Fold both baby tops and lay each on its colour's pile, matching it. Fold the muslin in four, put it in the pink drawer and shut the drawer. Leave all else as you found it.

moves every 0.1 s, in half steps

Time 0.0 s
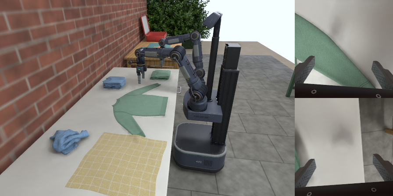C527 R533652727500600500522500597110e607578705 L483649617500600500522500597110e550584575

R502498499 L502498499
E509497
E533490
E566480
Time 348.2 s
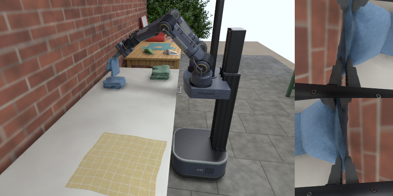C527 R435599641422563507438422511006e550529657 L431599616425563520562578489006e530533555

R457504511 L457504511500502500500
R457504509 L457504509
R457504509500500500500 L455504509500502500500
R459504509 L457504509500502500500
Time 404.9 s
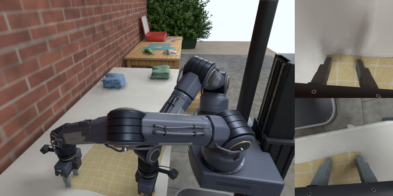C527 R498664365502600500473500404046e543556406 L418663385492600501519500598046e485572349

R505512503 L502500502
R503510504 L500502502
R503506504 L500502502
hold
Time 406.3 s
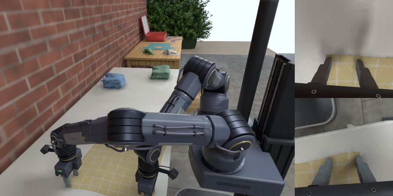C527 R498664365502600499473500404043e543556406 L418664386492600501519501598045e485572350

R504506501500500500497
L502504500500500500497
R504504501500500500497
L502502500500500500497
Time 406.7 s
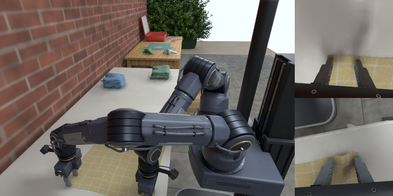C527 R498664365501600500473500404038e543556406 L418664386492600502519500598037e485572349

R502506502500500498497
L504504501498500500497
R505504503500500500497
L502504502500500500497
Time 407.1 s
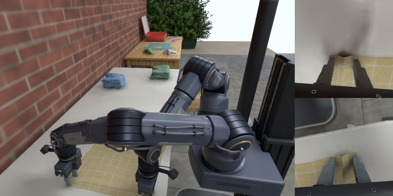C527 R498664365502600499473500404032e543556406 L418664386492600501519501598034e485572350

R505506503500500500497
L504504499500500500497
R502504502500500498497
L502504500498500500497
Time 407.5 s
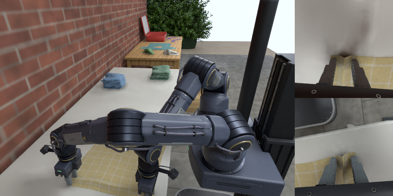C527 R498664365502600499473500404027e543556406 L418664386492600501519500598026e485572349

R502506502500500500497
L502504502500500500497
R504506501500500500497
L502504500500500500497
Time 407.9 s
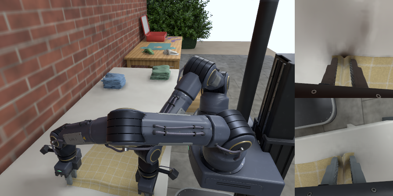C527 R498664365502600500473500404021e543556406 L418664386492600501519500598020e485572350

R505504503500500498497
L504504501498500500497
R502506502500500500497
L504504501500502500497
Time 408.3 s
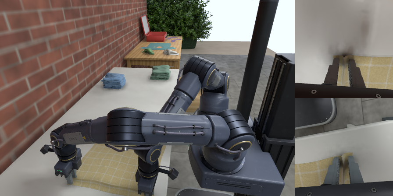C527 R498664365502600499473500404016e543556406 L418664386492600501519501598017e485572350

R505506503500500500497
L502504500500500500497
R504504501500500498497
L502504502500500500497
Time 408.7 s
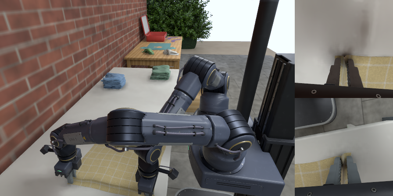C527 R498664365502600499473500404010e543556406 L418664386492600501519500598009e485572349

R502506502500500500497
L504504501500500500497
R504506501500500500497
R504504501 L502504500498500500497
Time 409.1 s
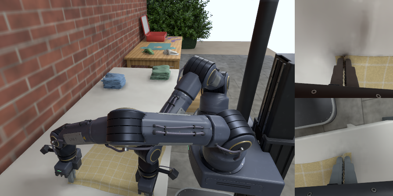C527 R498664365502600500473500404002e543556406 L418664386492600501520500598002e485572349

hold
hold
L502504500500500500508
R504506501500500498508
hold
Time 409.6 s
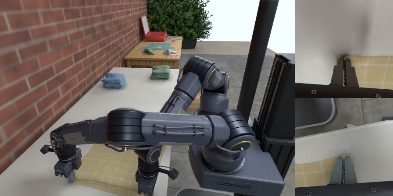C527 R498664365502600500473500404002e543556406 L418664386492600501520501598002e485572350

hold
hold
R504504501
hold
hold
R504506501
hold
hold
hold
R504504501
hold
hold
R504506501
hold
hold
hold
R504504501
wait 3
R506496507500498500504 L505494505500500500504
R507486515 L507484513
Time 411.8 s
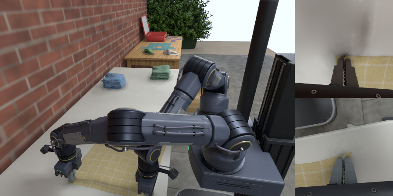C527 R498664366502600500473500404002e543556406 L418664386492600501520500598002e485572350

R508472521 L509472523500500502500
R509464527 L509462527
R508462529 L509462527
R508464529 L508462529
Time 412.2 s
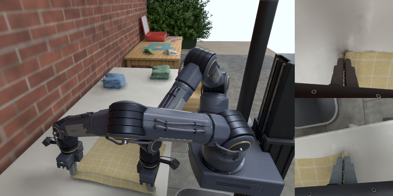C527 R500657371502600499474500404002e545548410 L420657390491600501519501598002e486567351

R508464529 L508464531500502500500
R510464531500500498500 L508464531
R511466533 L511466533
R509468535e512470520 L511468533500500502500
